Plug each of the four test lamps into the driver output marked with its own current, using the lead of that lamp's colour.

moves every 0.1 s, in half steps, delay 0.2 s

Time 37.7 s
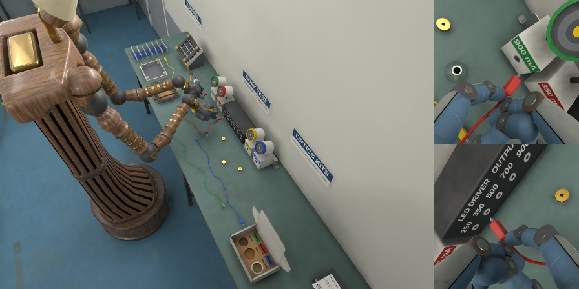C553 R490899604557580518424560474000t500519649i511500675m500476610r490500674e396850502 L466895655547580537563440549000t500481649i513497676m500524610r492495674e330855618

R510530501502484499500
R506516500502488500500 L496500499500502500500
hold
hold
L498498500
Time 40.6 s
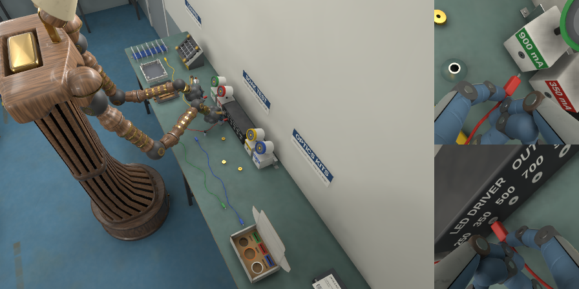C553 R501906610555579525428561467000t500519650i511502674m500476610r490503674e407845503 L466897655548580537564440548000t500481650i513497676m500524609r492495674e329855618

Rt500505493
hold
hold
R506496501t500505494
R510496502t500505495
R514496503
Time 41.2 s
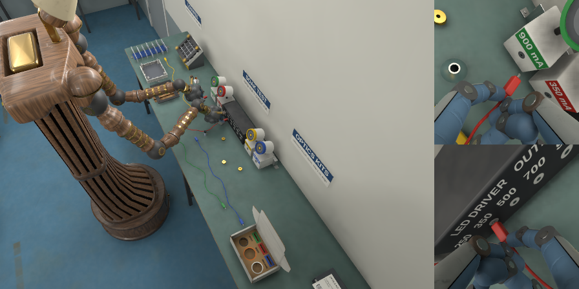C553 R501906610555579525428561467000t500519648i511503674m500476610r489503674e407845504 L466897655548580537564440548000t500481649i513497676m500524610r492495674e329855618

R516496504
R514496503500498498500
R512498503
hold
hold
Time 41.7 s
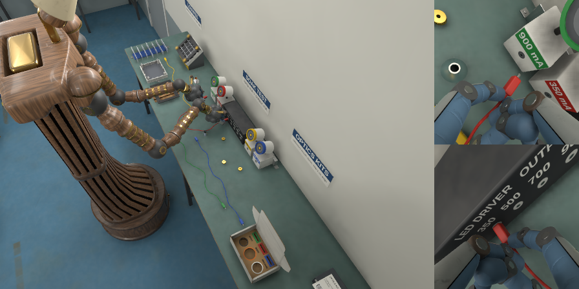C553 R503905610555579526428561466000t500519650i511506674m500475609r490506674e409844504 L466897655548580537563440548000t500481650i513497676m500524609r492495674e329855618

hold
hold
R504500501
R500502498
R495502497
R491502496
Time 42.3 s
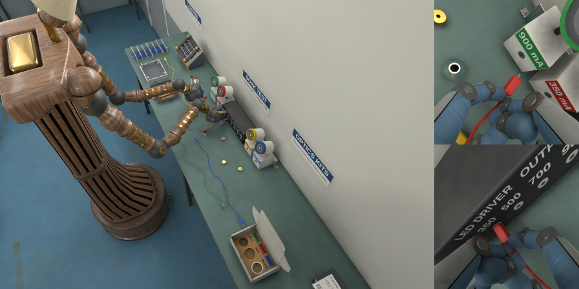C553 R503905610555579526428561466000t500519649i511504674m500476610r490505674e409844504 L466897655548580537564440548000t500481649i513497676m500524610r492495674e329855618

R491502496
R491500496
hold
Rt500505496
Rt500505497
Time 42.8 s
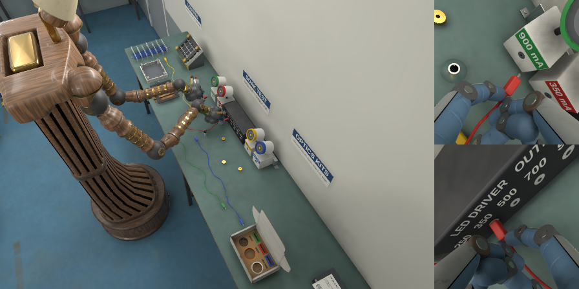C553 R501906610556579526429561466000t500518651i511499674m500475609r489499675e406845503 L466897655548580537564440548000t500481650i513497676m500524609r492495674e329855618

Rt500505497
Ri508500500r492500500
Rt500506492
hold
Ri510500503r490500503
Ri504501504r496500504
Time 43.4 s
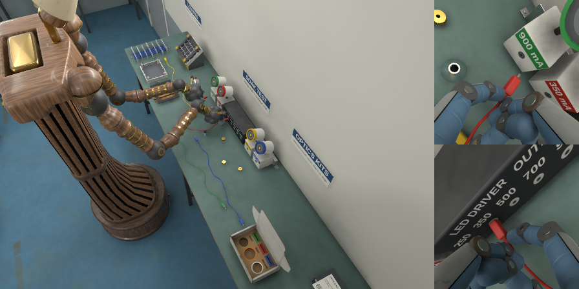C553 R501906609556579526429561466000t500519650i518499674m500477610r482499674e406845503 L466897655548580537564440548000t500481649i513497676m500524610r492495674e329855618

Ri500501503r499500503
hold
Rt500505495i498500501r502501501
Rt500505496
hold
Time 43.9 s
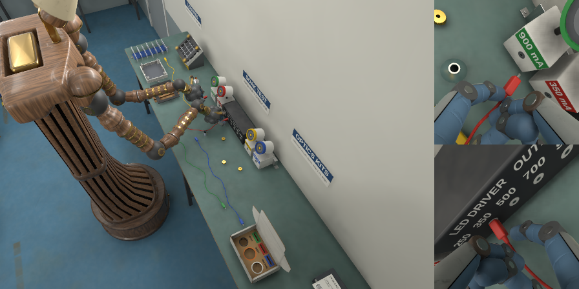C553 R501906610556579526428561466000t500519651i520500678m500476609r480500678e406845503 L466897655548580537564440548000t500481650i513497676m500524609r492495674e329855618

Rt500505496
Rt500505495
Rt500506492
hold
R496492499
R493484496
R490474491500502500500t500505494
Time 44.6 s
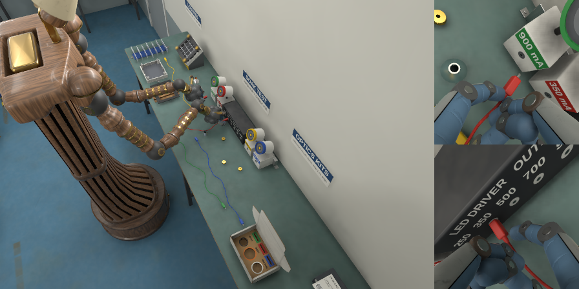C553 R501905609556579526428561466000t500519649i520500679m500476610r480500679e406846503 L466897655548580537564440548000t500481649i513497676m500524610r492495674e329855618

R487464486500504500500 L500498498500502500500
R490462473500510502500t500505495 L503498495500510500500
R498466460500518502500t500505496 L508498492498516500500
R508474444500524502500t500505496 L514500485498520500500
R513484431500526502500t500505496 L520502478500522500500
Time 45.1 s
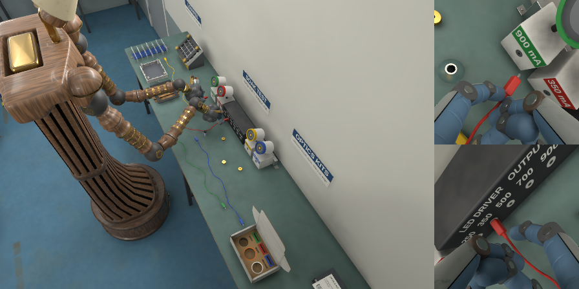C553 R499897603557579522426561472000t500519651i520500679m500476609r480500679e402847501 L467897654550580533567440544000t500481650i513497676m500524609r492495674e329855618

R514492421498522500500t500505495 L527506466500520500500
R511500416498516500500t500506492 L536512456500514498500
R508504421498510500500e467512477 L539516452
R505508433 L538522458
R501506457 L530524471498498500500
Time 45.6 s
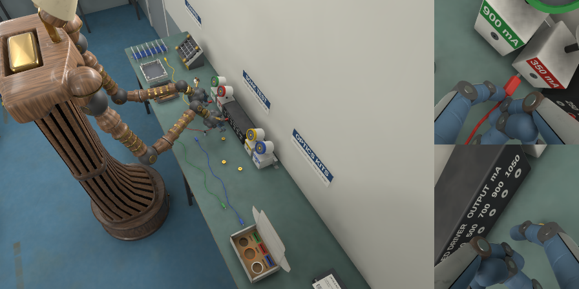C553 R503896582559580511421560485000t500519650i520500679m500477610r480500679e393851496 L476900644554580526572440534000t500481649i513497676m500524610r492495674e334854619

R497502479t500505494 L522522485
R498498493500500500500t500505495 L511516497500498498500
R499498498 L504508501
Rt500505495 L500504500
Rt500505496 L498500500
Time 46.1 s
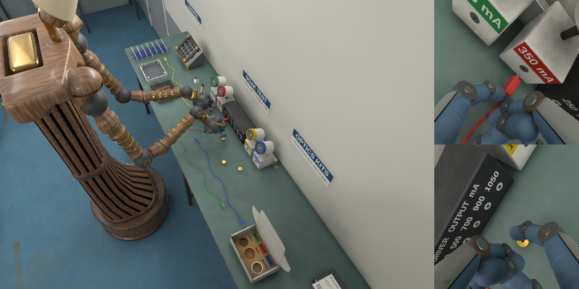C553 R503897576559580511421560485000t500519651i520500679m500476609r480500679e388853495 L482905640554579527571439535000t500481650i513497676m500524609r492495674e339852619

Rt500505496
Rt500505495
Rt500506492
L501498502
L505496503
L507496504
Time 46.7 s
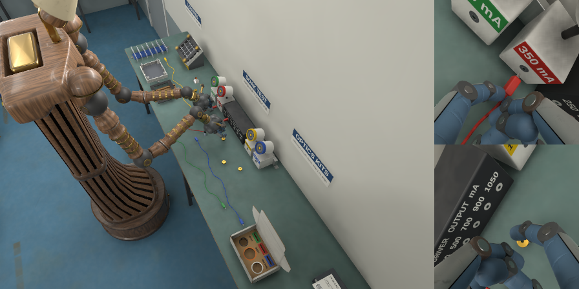C553 R503897576559580511421560485000t500519650i520500679m500477610r480500679e388853495 L482906640554579527571439535000t500481649i513497676m500524610r492495674e339852619

Rt500505494 L507496504
Rt500505495 L507496504
L507496506
Rt500505495 L507498506
Rt500505496 L509498506
